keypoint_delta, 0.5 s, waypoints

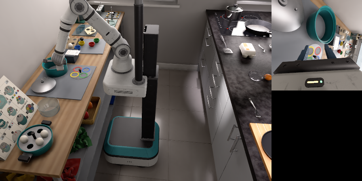R -568 954 1380, -26 72 64, -15 -69 71, 52. Base. Camera 1106, -1 66 75, 100 1 0

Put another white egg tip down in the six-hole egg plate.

R469491586505507488590531492 B500500500
